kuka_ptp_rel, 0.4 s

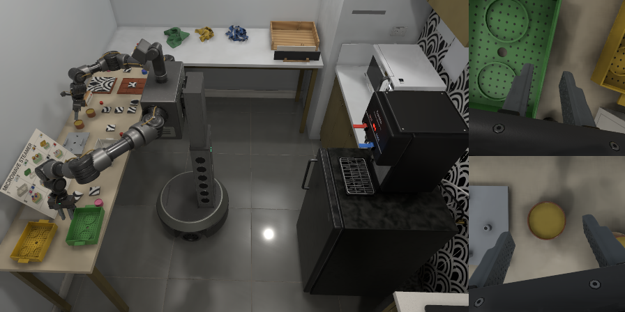R joints 83 22 -85 69 -70 -18 -62, 698 -177 107, 36 10 -93, 25 -97 0, 76. L joints 105 57 -126 86 -77 -6 32, 498 583 104, -2 31 -95, 100 6 0, 30. Torso joints 753. Base. Camera -335 1405 1522, 0 -65 -76, -100 0 0

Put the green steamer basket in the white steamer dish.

R: PTP_REL {A1 -0.03, A2 0.09, A3 0.02, A4 0.09, A5 0.03, A6 0.00, A7 -0.01}
L: PTP_REL {A1 -5.52, A2 -0.56, A3 -0.02, A4 -3.08, A5 4.83, A6 -1.26, A7 -1.20}
